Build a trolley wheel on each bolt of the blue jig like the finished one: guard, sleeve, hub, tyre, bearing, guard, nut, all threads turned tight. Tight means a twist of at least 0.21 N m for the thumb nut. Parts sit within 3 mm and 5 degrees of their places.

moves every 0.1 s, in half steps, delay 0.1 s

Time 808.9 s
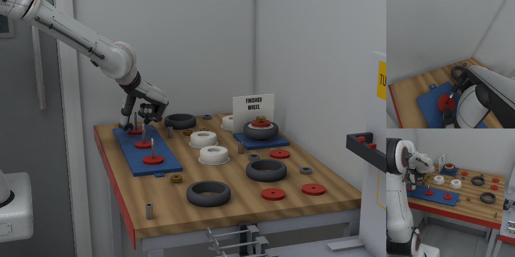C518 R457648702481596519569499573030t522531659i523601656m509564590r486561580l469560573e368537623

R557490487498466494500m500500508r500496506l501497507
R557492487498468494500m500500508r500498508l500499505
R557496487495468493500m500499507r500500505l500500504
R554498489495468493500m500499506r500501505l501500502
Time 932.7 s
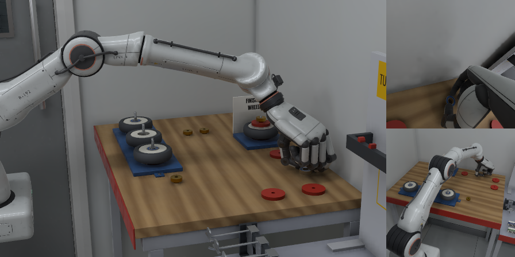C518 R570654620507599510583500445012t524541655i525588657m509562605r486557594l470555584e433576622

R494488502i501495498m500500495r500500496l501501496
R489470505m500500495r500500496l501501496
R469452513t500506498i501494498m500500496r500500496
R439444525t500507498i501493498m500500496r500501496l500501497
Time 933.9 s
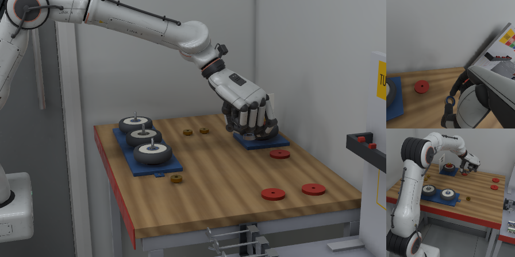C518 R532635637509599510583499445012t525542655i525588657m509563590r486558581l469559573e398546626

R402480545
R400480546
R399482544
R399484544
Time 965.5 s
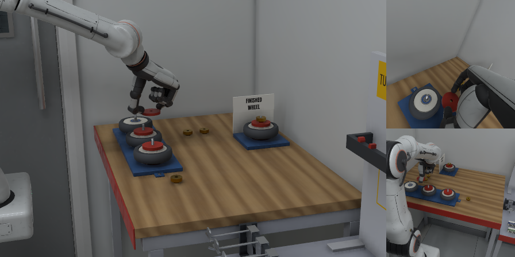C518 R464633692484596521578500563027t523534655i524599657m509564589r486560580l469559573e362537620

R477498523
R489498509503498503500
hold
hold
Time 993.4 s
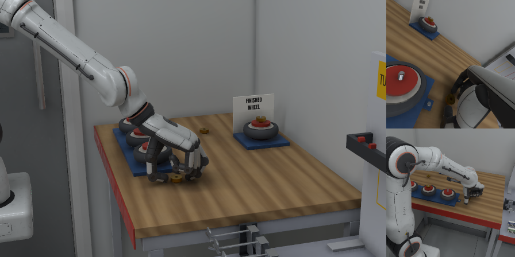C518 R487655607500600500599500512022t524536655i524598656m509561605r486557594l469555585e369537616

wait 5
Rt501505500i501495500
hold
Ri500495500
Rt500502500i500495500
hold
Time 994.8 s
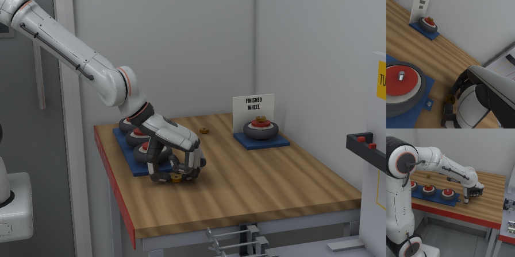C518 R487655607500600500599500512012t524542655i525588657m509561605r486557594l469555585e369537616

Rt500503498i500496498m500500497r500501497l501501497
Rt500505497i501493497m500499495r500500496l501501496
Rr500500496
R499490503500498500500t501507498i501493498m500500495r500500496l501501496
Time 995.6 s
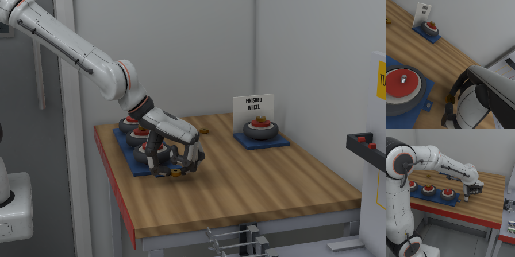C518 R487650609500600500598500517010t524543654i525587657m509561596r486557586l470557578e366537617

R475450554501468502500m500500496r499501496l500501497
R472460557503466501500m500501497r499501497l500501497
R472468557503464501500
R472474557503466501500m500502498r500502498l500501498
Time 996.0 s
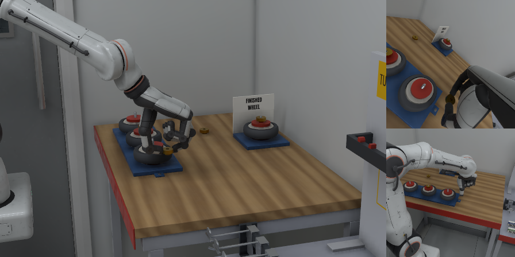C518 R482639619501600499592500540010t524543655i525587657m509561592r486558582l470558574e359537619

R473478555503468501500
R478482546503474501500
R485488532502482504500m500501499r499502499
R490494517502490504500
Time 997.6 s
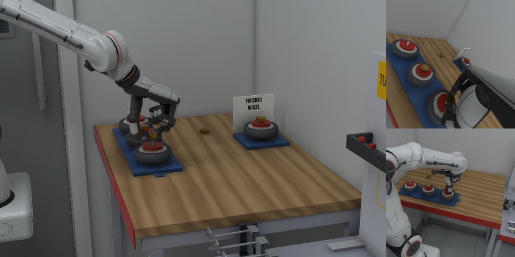C518 R472636637502600502577497564011t524543655i525587657m509564589r485561579l469560572e352537619

R499512498
hold
R498498501
hold
Rt501505499i501495498
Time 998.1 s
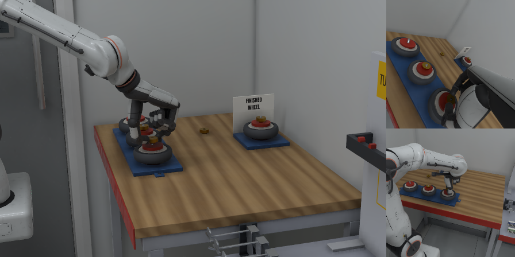C518 R472639637502600502577497564011t524543655i525587657m509564589r485561579l469560572e353537619

Rt500502499i500498499
R496500502500502500500t500499500i500501500
R486500512501502497500t500499500i500501500
R474500522503498497500t500498500i500502500
R469498515t500497500i500502500
R478500494i499504500m500499504r500499502l500499502
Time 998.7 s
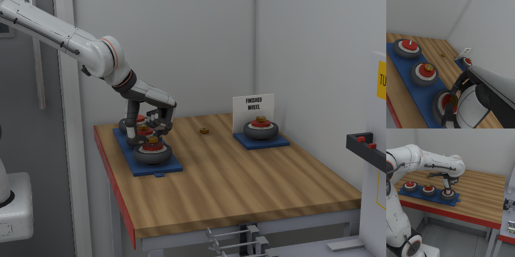C518 R469639640503600503577496564013t524542655i525589657m509564589r485561579l469560572e350537619

R510500457t500499500m500498509r501495505l501496504
R544500434m500497511r500497508l500498506
R564500461t500501500i500498499m500500509r500499505l501499504
R553502513i501494497m500500505r500500503l501500503
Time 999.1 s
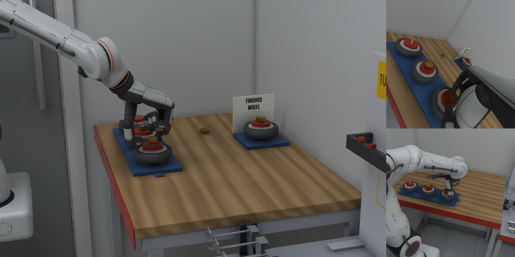C518 R471639634504600503577495564019t524539655i523598659m509561597r486557584l469556576e352537620

R507500560i500499499m499501503r500500503l501500502
R457498570m499500503r500498504l500500502
R432498535t505504499r500500503l500500502
R445500488501502497500t508510498r500500503l500500502
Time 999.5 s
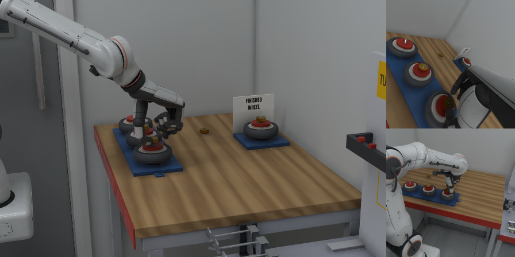C518 R473639640503600503577496564024t518532656i524593656m509562603r486557589l469557580e354537619

R495500441t502503499l501500502
R543500430m500500501r500500503l501500502
R570502460t499499500l501500502
R554504515i501493498l500499502
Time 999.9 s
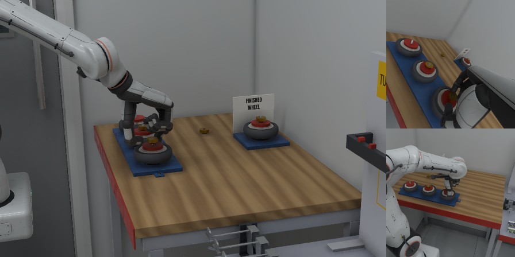C518 R471639634505600503577494564018t525541654i524599658m508562604r486557592l469557582e352537620

R505500559i500498499
R456498570i500499500l500499501
R432498535t505504500
R445500488t508509498
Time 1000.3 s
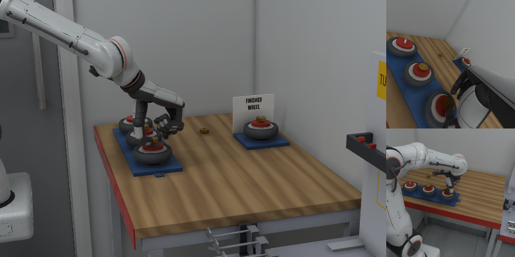C518 R473639640503600503577496564024t518532656i524593656m509561605r486557594l469556584e354537619

R497500441t502503499
R544500430t500501500
R570502460t499500500
R554504515i500493498
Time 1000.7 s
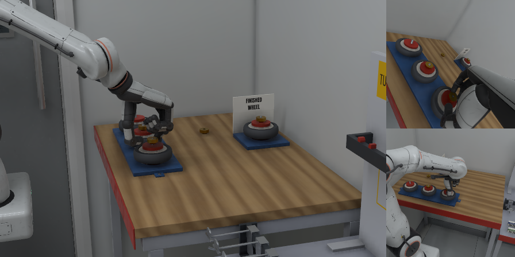C518 R471639634505600503577494564018t525541654i524598658m509562605r486557594l469555584e352537620

R505500559i500498499
R455498569
R431498537i500501500
R444500491t508509498i500501500
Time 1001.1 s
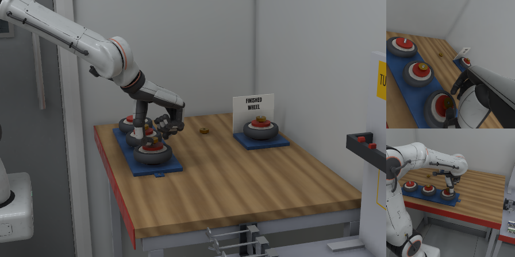C518 R473639640503600503577496564023t518533656i524593656m509561605r486557594l469555584e354537619

R495500441t502503499
R544500428t500501500i500499500
R570502460t499499500
R556504514i500493498
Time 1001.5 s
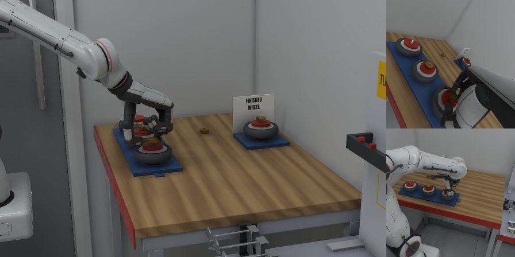C518 R471639634505600503577494564018t525541654i524599658m509562605r486557594l469555584e352537620

R505500559
R456498570i500499500
R433498537t505504500
R445500488t508510498
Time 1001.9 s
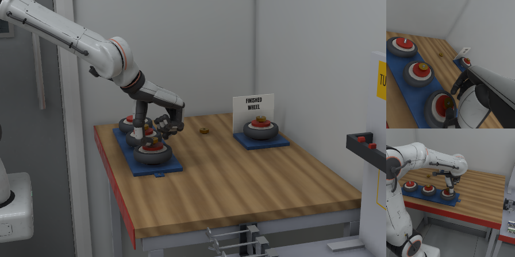C518 R473639640503600503577496564024t518532656i524593656m509561605r486557594l469555584e354537619

R494500440t502503500
R544500428
R570502460t499499500i499496499
R554504515i500493498
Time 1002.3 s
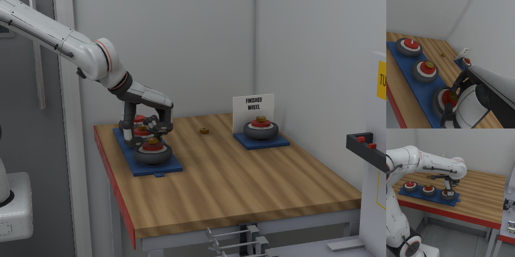C518 R471639634505600503576494564018t525541655i524598658m509562605r486557594l469555584e352537620

R505500559i500499499
R457498568
R433498537
R446500490t507509498
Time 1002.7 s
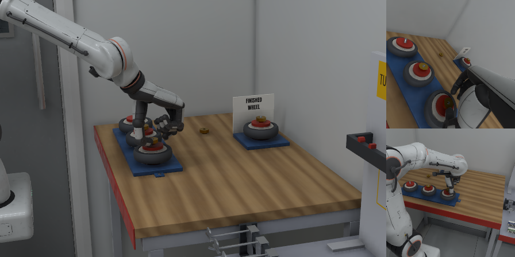C518 R473639640503600503577496564023t519533656i524593656m509561605r486557594l469555584e354537619

R495500441t502503499
R544500428t500501500
R570502460
R554504515i500493499
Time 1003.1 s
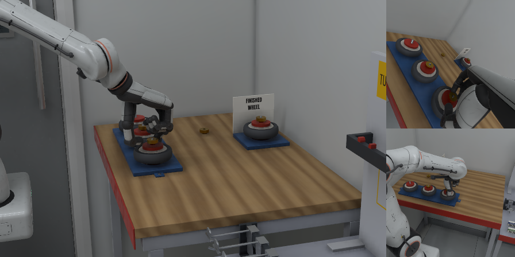C518 R471639634505600503577494564018t525541654i524598657m509562605r486557594l469555584e352537620

R505500559i500498500
R456498570t500499500i500499500
R433498537t505503500
R445500488t508509498
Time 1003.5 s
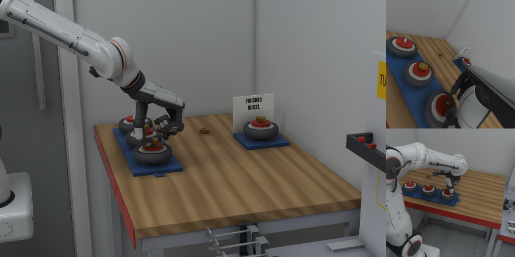C518 R473640640503600503577496564023t518533656i524593657m509561605r486557594l469555584e354537619

R495500441t502503499
R543500430t500501500
R570502460
R555504512t499499500i500493498
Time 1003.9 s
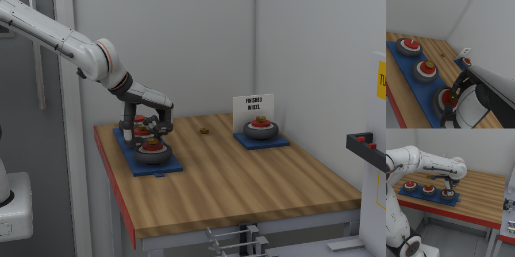C518 R470639634505600503576494564018t525541654i524598658m509562605r486557594l469555584e352537620

R505500559i500498500
R459498569i500499500
R451498538
R473500498t508510498i500500499
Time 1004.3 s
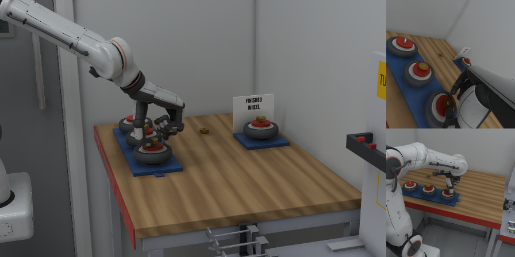C518 R473640640503600503577496564024t518532656i524593657m509561605r486557594l469555584e354537619

R499500472i500500499
R513502473t500501500i500501500
R512500482i500500501
R504500494
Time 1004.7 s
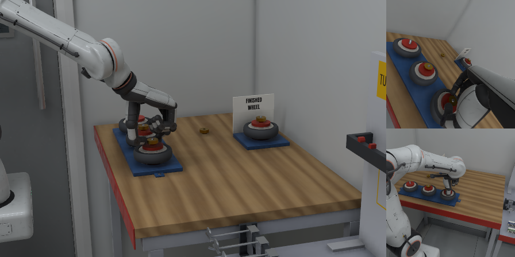C518 R471640638504600503577495564014t526542654i524593656m509561605r486557594l469555584e352537619

Rt499499500
hold
R496498502
R486498512
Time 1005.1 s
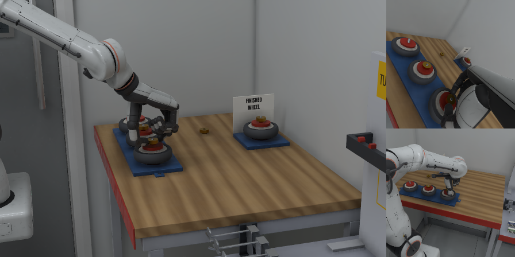C518 R472640637504600503577495564016t524540655i524593657m509561605r486557594l469555584e353537619

R477498523
R471498514
R478498494
R510498457
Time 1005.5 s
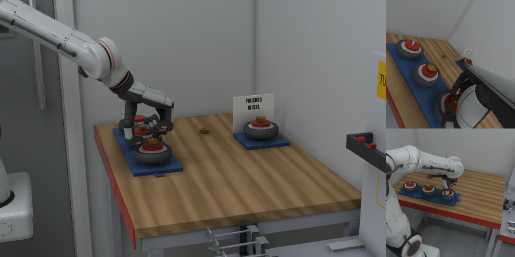C518 R467640640504600503577495564016t524540655i524593657m509561605r486557594l469555584e348538619

R544500434
R564502461i500496498
R552504515i500494497
R506500560i500498499
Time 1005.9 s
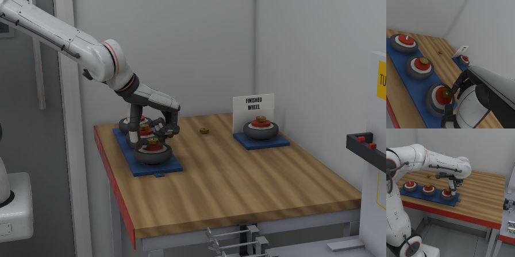C518 R474640632504600504577495564017t524540655i524594657m509561605r486557594l469555584e356537619

R459498569i500499500
R451498538
R473500498t508510498
R498502470
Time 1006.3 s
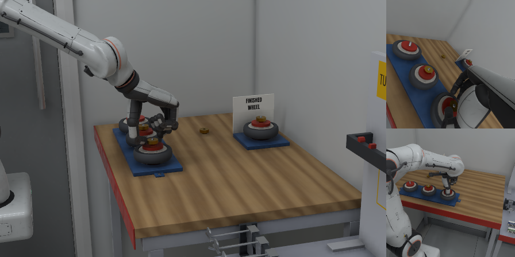C518 R471640642504600503577495564019t523537655i524593656m509561605r486557594l469555584e352537619

R512504471t501501500
R512502482t499499500
hold
hold
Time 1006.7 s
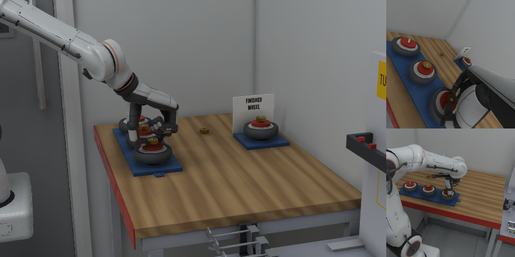C518 R472640637504600503577495564015t525541655i524593656m509561605r486557594l469555584e353537619

hold
Rt500503500i500497500
Rt500505500i500495500
hold
Rt500499500i500499500
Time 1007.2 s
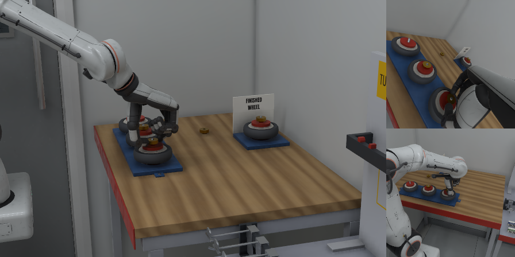C518 R472640637504600503577495564013t524542655i524591657m509561605r486557594l469555584e353537619

Rt501506497i502492496m500500499r500501498l501500499
Rt502515493i503485492m500500496r500500496l501501496
R500500500500502500500t502521490i504479489m500500495r500500496
R498498501500512500500t502520491i503481490m500500495r500500496l501501496
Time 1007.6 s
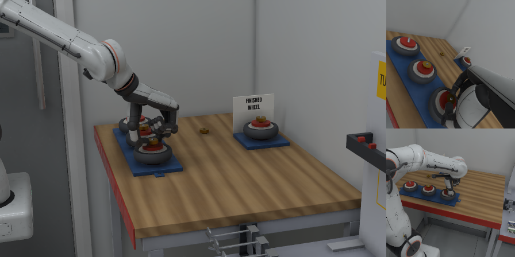C518 R472640637504600503577495563010t525544654i525588656m509561602r486557591l470556582e353537619

R496498500500526500500t502521492i503481491m500500495r500500496l501501497
R496498500500534500500m500500496r500500496l501501497
R497498499500536500500t504520492m500500496r500501496l500501497
R497498499499538498500m500500496r500501496l500501497
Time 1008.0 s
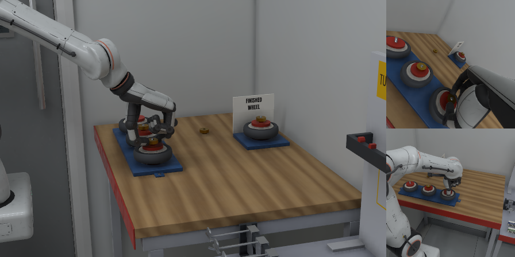C518 R471640637504600503588495547008t522545654i525588655m509561596r486557586l470557578e348537619

R497498499497536499500m500500496r500501496l500501497
R497498499497532499500m500501496r499501496l500501497
R498498501499528498500
R498498501500528500500m500502498r499502498l500501498
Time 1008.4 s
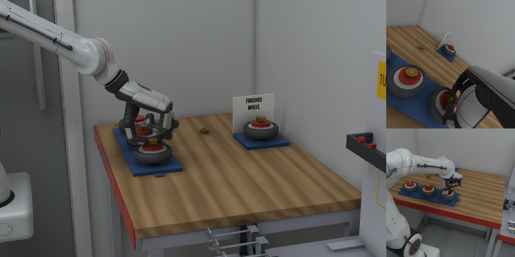C518 R471640637505600501597495523008t523545654i525588656m509562591r486558582l469559574e343538618

R498498501498530501500
R498498501497530499500
R498498501497530499500t505520491m500501499r500502499
R497498499498530501500
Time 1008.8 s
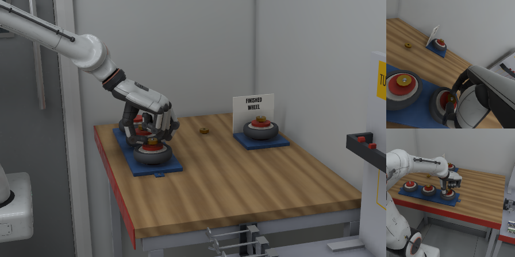C518 R471640637505600501600495501009t523546654i525588656m509564590r486560580l469560572e341539616

R497498499498530501500
R498498501498538501500
R496498502497548499500
R498498501497554499500
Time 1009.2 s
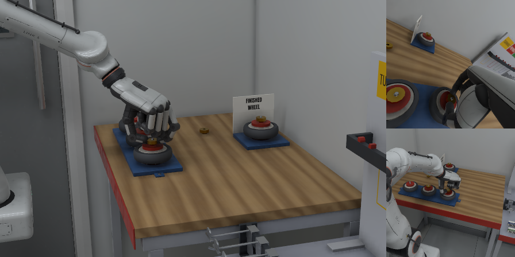C518 R471640637504600499596496474009t523546653i525588656m509564589r486561580l469560572e343539614

R498498501497558499500
R498498501498564501500
R498498501498566501500
R498498501498566501500
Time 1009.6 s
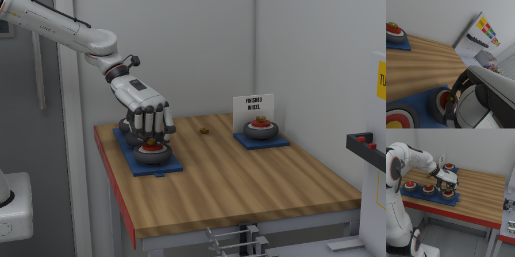C518 R470640637505600497575495434009t523546654i525588656m509564589r486561580l469560572e352537615

R499498503499566503500
R499498503499568503500
R496500502499568503500
R496500502499568503500
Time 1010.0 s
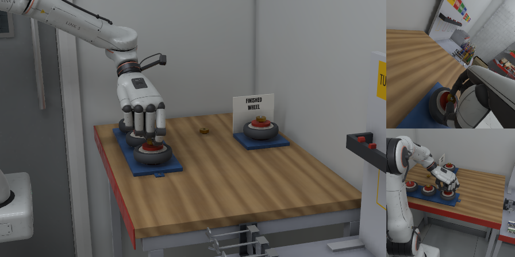C518 R470640637503600496535495407009t522546653i525588656m509564589r486561580l469560572e367537623

R496500502499568503500
R496500502501568502500
R496500502501568502500t507519492i504480490
R494500502501564502500
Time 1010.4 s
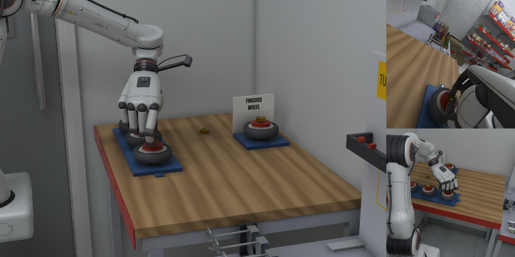C518 R471640638501600495486495401009t521546653i525589656m509564589r486561580l469560572e382541630

R494500502501546502500
R497498499500492500500
hold
hold
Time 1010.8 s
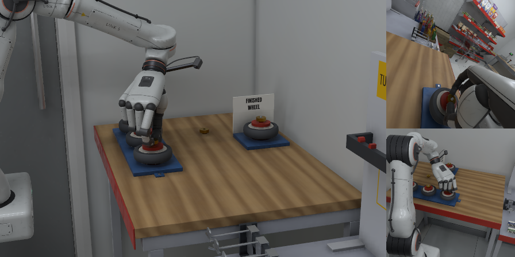C518 R470640638500600494473494404009t522546654i526588657m509564589r486561580l469560572e389543633

hold
Rt508519491i503480489
Rt506516493i502484491
Rt502506498i500493497
R499496498502500499500t500499500i500501500
R500484500502494499500t500499500
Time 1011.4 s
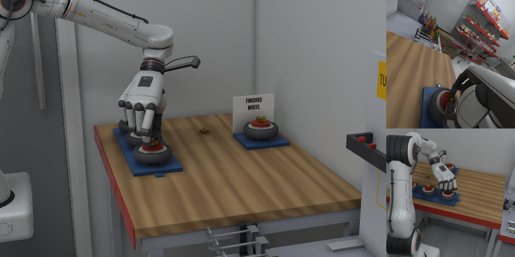C518 R471640638500600494474494404010t522546654i525589657m509564589r486561580l469560572e388543632

R502470504500488500500t501498500i501502500
R506466515501480502500t500498500i500502500
R513470525501470502500t501493501i499507500m500498506r500497504l501498504
R518478534500464500500t501493501i498507500m500497510r500496505l500498504
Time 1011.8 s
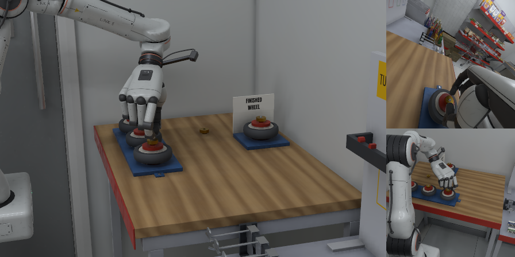C518 R471635639500600495483495402013t522544654i526591657m509564589r486561580l469560572e385542632

R519486535500462500500m500497511r500498508l501497508
R519492535501462502500t501497500m500500509r500499505l500499505
R517494536503464501500m500501506l500500505
R518498538502464499500m500501504r500500503l500500502
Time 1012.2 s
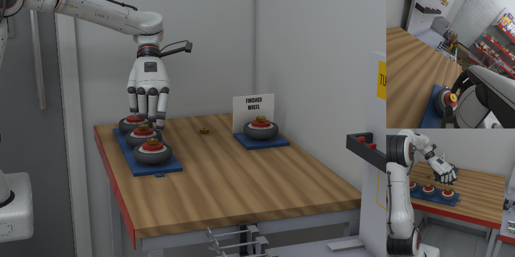C518 R476632647500600494511494401021t523537655i524597657m509561601r486558588l469556580e382541632

R520500537502462499500r500501504l501500502
R519502535502462499500r500500503l501500502
R519502535502464499500m500500501r500500503l501500502
R519502535502464499500
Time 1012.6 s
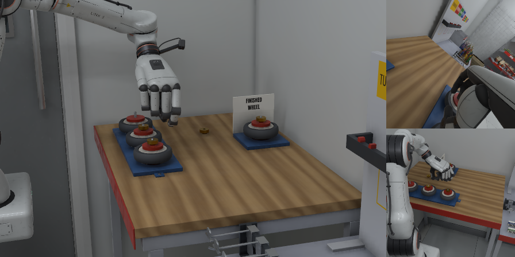C518 R480632655501600495539495408023t524536654i524598657m509562605r486558591l469556582e380540632

R520504537504462498500r500500502l500499501
R519506535504462498500l500499501
R519506535503462501500
R519506535503464501500
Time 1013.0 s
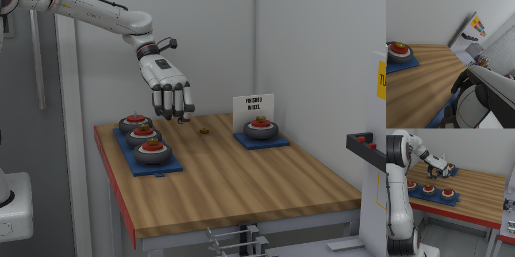C518 R485633664502600496563496422023t524536654i524598657m509562605r486557594l469556584e379540632

R520506537504464498500
R519506535504462498500
R519506535502462499500
R519508535502464499500
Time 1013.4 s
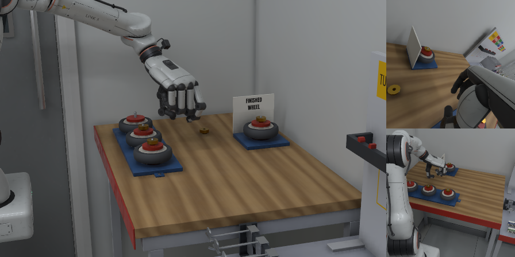C518 R489635672501600497582497443023t524536654i524598657m509562605r486557594l469555585e378540632

R521508535504464500500
R520510533504462500500
R520510533504462500500
R519510535504464498500
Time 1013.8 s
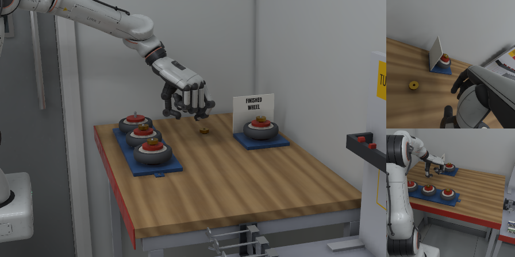C518 R494637680501600497595498468023t524536654i524598657m509562605r486557594l469555585e380540633

R519510535502464499500
R519510535503462501500
R521510535504462500500
R520510533504464500500
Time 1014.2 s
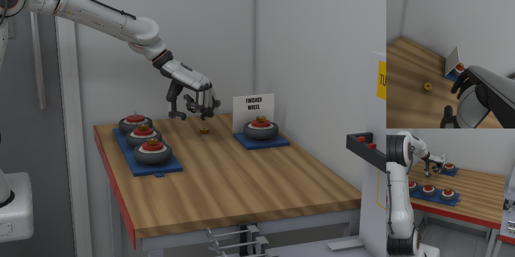C518 R498640689501600498600499496023t524536654i524598657m509562605r486557594l469555585e383541634

R520510533504464500500
R521510535504464498500
R521512535504464498500
R520510533503464501500
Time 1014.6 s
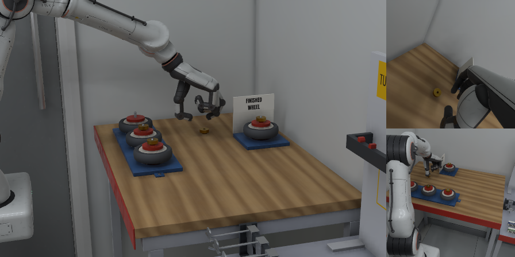C518 R503642697500600499597500524023t524536654i524598657m509562605r486557594l469555585e388543635

R519510529503466501500
R514508522504474500500
R509504516504484500500
R505500507504492500500
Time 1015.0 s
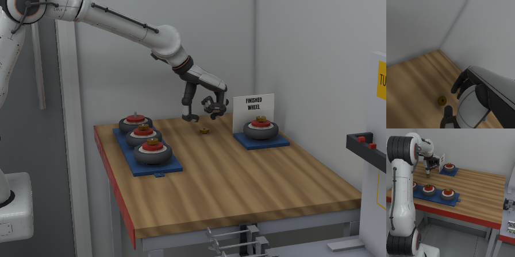C518 R507645704500600499588501547023t524536654i524598657m509562605r486557594l469555585e394546638

R500500500
hold
hold
hold
